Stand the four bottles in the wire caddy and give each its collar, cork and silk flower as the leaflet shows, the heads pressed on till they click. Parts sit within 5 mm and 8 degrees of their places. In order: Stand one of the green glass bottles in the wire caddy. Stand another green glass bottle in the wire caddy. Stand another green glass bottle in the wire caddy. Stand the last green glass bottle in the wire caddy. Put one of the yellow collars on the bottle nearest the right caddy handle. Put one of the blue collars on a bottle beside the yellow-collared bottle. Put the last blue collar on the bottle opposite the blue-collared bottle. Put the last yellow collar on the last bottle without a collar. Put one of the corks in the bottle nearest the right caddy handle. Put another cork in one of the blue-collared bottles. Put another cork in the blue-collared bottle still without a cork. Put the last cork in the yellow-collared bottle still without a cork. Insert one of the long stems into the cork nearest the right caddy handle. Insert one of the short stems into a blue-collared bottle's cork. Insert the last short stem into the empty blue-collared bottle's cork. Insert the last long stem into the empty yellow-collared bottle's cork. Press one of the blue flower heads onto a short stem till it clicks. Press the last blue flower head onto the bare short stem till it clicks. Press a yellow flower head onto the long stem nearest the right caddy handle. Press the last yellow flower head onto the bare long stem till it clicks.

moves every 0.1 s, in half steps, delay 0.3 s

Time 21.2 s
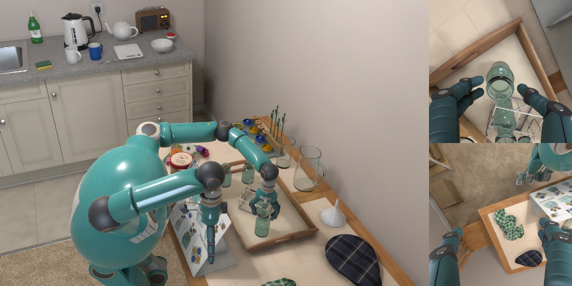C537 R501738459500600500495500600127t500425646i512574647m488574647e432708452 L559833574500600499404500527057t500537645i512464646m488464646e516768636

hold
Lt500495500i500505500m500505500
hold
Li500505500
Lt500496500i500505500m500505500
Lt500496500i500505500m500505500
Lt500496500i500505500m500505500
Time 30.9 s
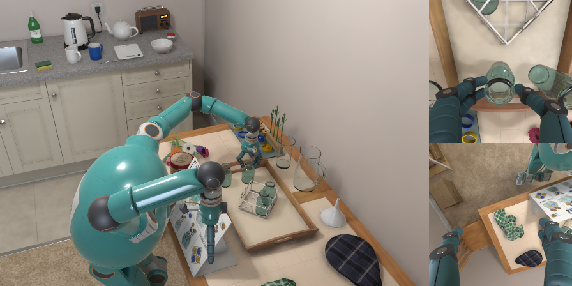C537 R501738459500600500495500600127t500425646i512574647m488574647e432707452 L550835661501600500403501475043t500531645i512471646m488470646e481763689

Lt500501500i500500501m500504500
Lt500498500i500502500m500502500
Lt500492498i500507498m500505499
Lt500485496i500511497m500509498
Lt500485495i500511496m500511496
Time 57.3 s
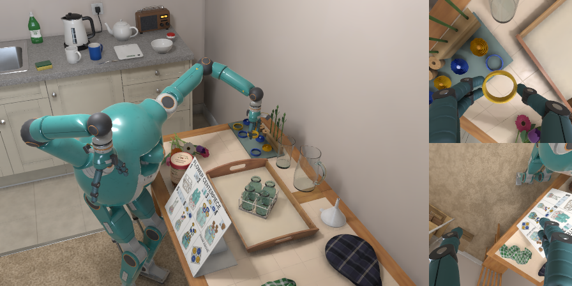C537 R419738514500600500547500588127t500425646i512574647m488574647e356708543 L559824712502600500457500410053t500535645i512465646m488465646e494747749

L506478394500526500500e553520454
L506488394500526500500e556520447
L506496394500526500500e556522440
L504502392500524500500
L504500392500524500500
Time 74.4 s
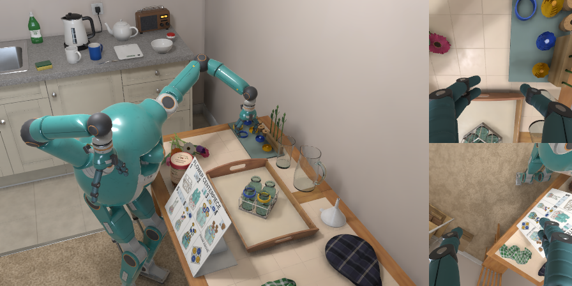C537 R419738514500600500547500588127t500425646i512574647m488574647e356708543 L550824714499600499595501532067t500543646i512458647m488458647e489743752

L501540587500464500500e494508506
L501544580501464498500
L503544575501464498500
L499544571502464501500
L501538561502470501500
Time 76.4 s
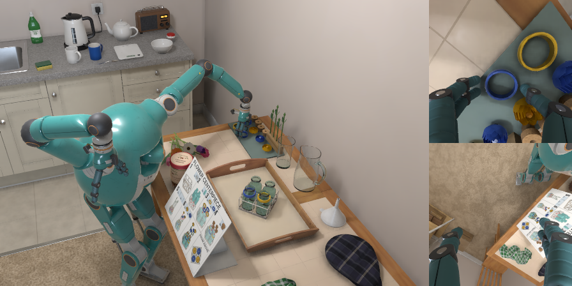C537 R419738514500600500547500588127t500425646i512574647m488574647e356708543 L550857760500600500551500586067t500543646i512458647m488458647e492751752

hold
Lt500496500i500504500m500504500
Lt500495500i500505500m500505500
Lt500495500i500505500
Lt500495500i500501500m500505500
Lt500495500i500499500m500505500
Lt500495500m500505500
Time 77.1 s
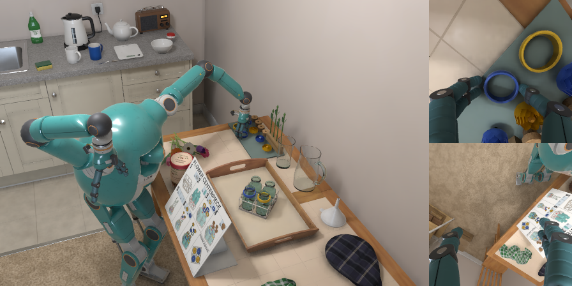C537 R419738514500600500547500588127t500425646i512574647m488574647e356708543 L550858760500600500551500586062t500539646i512461647m488460646e493752752

Lt500495500m500505500
Lt500499500m500501500
Lt500497499i500503500m500503500
Lt500494498i500506499m500506499
L500498500t500491498i500508499m500508499
L501478498
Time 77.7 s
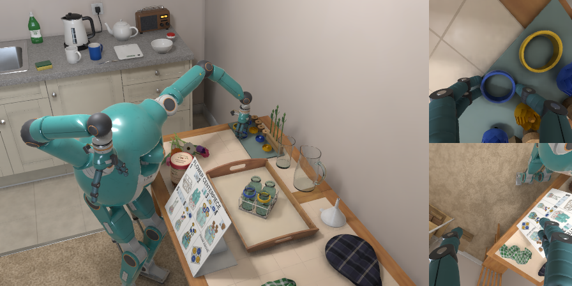C537 R419738514500600500547500588127t500425646i512574647m488574647e356708543 L550858760500600500551500586055t500533646i512460647m488462646e493752752

L502454494m500509499
L505434472500506500500t500492498
L508424450500510500500
L511420434500512500500
L511422430499514502500
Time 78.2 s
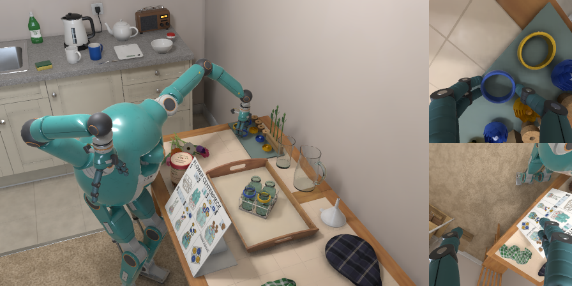C537 R419738514500600500547500588127t500425646i512574647m488574647e356708543 L550853759500600500551500586053t500532645i512462646m488463646e491749752

L512422426499514502500
L512426426499514502500
L513432418499514502500
L514440414499514502500
L514450406500514500500
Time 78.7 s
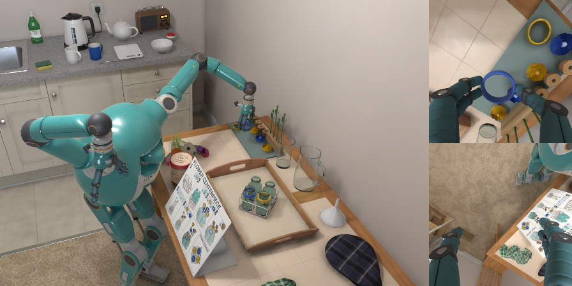C537 R419738514500600500547500588127t500425646i512574647m488574647e356708543 L553832743500600500561500579053t500532645i512462646m488463646e485742753

L516460402500516500500
L517474398499516502500
L518486396497516501500
L518494396497516501500e556526464
L517498392499516502500e562524453
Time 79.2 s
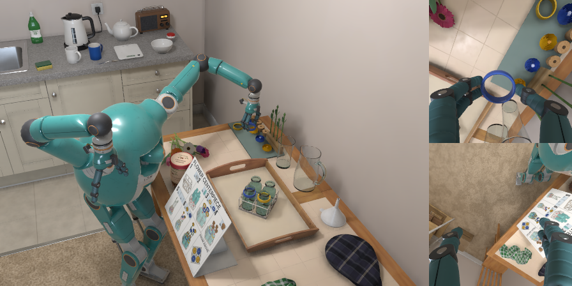C537 R419738514500600500547500588127t500425646i512574647m488574647e356708543 L556816718500600500571500570053t500532645i512462646m488463646e490744751

L517498392500516500500e561530451
L516504394500516500500e561534444
L518504396498516499500e556526439
L516504394498518499500e554528432
L516506394500518500500e553528423
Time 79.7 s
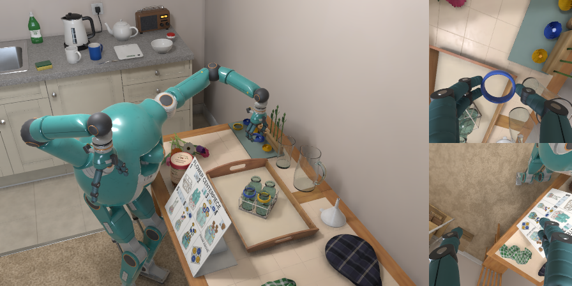C537 R419738514500600500547500588127t500425646i512574647m488574647e356708543 L561814689499600500581501559053t500532645i512462646m488463646e506752740

L516508394499518502500e549522415
L518512396500518500500
L516514396498518499500
L516518396498518499500
L516520400500516500500
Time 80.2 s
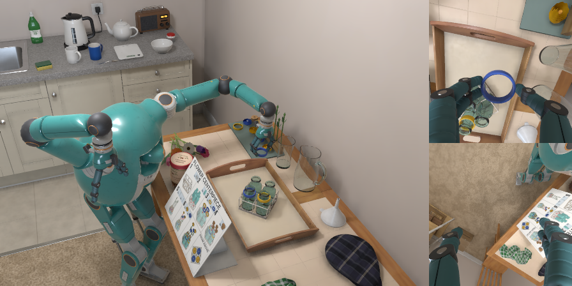C537 R419738514500600500547500588127t500425646i512574647m488574647e356708543 L565816661498600499590502544053t500532645i512462646m488463646e520759720

L514518412500516500500
L512516426498514499500
L508512450499510497500
L504508468499506497500
L503502484
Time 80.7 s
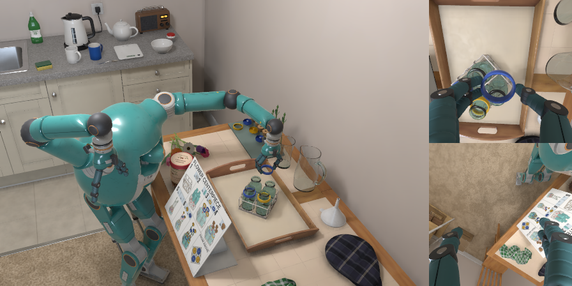C537 R419738514500600500547500588127t500425646i512574647m488574647e356708543 L569820634497600500596503529053t500532645i512462646m488463646e528764695

hold
L500500500500500500500
hold
L501504498
L508514490
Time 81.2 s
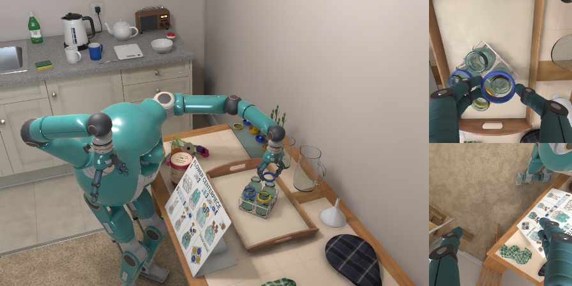C537 R419738514500600500547500588127t500425646i512574647m488574647e356708543 L570822626498600499597502525053t500532645i512462646m488463646e529766688

L512526483499500502500
L509532486
L504532493
L501538498
L500544500
L500540500
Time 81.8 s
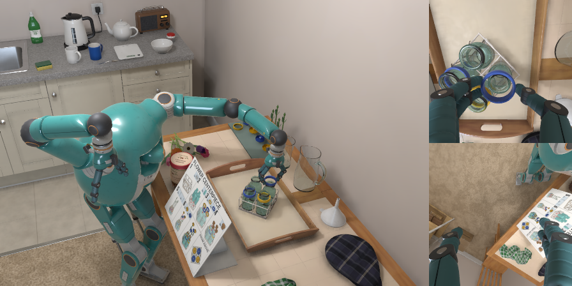C537 R419738514500600500547500588127t500425646i512574647m488574647e356708543 L572827623497600499597503525053t500532645i512462646m488463646e528768683

L500530500
hold
L500504500
hold
hold
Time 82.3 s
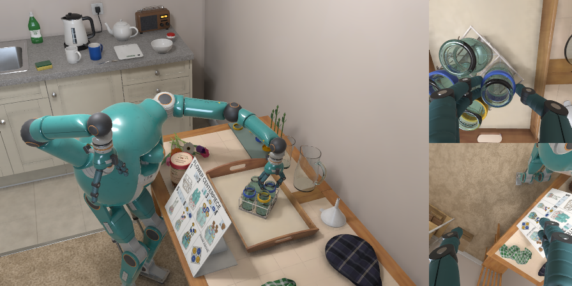C537 R419738514500600500547500588127t500425646i512574647m488574647e356708543 L572837623497600499597503525053t500532645i512462646m488463646e528773683

L500504500t500494499i500505499m500506499
Lt500498500i500502500m500502500
Lt500501500i500499500m500499500
L500498500t500502500i500498500m500498500
L500478500t500503500i500496500m500497500
L500452500t500504500i500495500m500496500
L498438506500492500500t500508500i500495500m500495500
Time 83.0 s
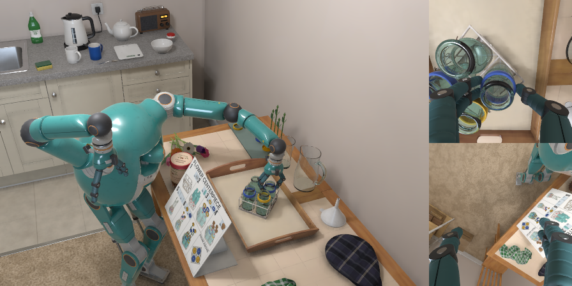C537 R419738514500600500547500588127t500425646i512574647m488574647e356708543 L572837623497600499597503525055t500534645i512462646m488462646e528773683

L497436516502482501500i500499500m500498500
L492456548502478501500
L486478580500476500500
L482492599500472500500
L481496603500472500500
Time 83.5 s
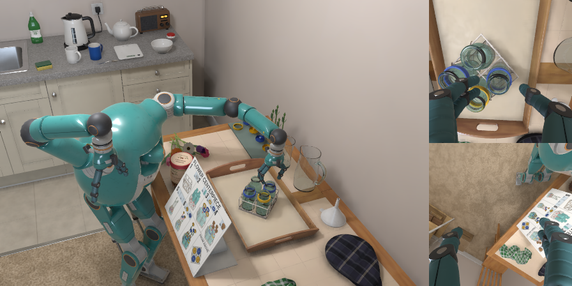C537 R419738514500600500547500588127t500425646i512574647m488574647e356708543 L572824625497600499595503532067t500542645i512457646m488457646e529767685

L479498607502472501500
L479498607502474501500
L480500605500476500500
L482500606500478500500
L482500606500478500500
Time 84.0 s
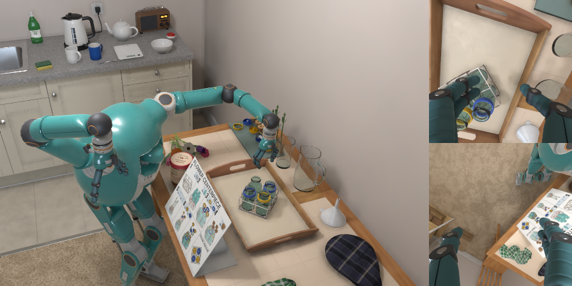C537 R419738514500600500547500588127t500425646i512574647m488574647e356708543 L567822652498600499583502555068t500542645i512458646m488457646e525764711

L481498608502476501500
L479500607502476501500
L480500605500478500500
L479500607500478500500
L481498608500476500500
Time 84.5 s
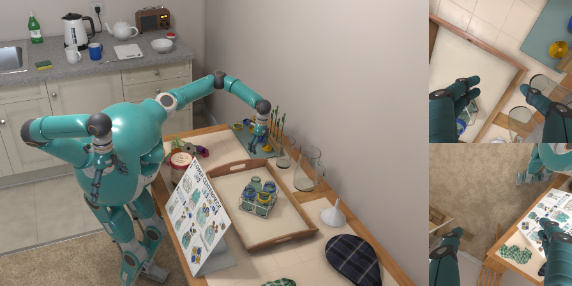C537 R419738514500600500547500588127t500425646i512574647m488574647e356708543 L562822681499600499569501572068t500542645i512458646m488457646e512758734

L481500608502476501500
L480500605502476501500
L480502605500476500500
L481504608500474500500
L481508608500472500500
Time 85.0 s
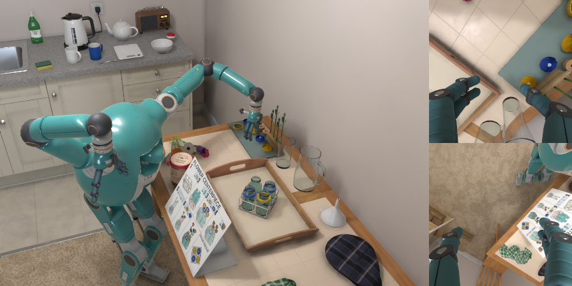C537 R419738514500600500547500588127t500425646i512574647m488574647e356708543 L557822711499600499552501586068t500542645i512458646m488457646e496748748

L480516605502472501500e464482513
L480524605502474501500
L482530599501478498500
L482540599501478498500
L483544596500476500500
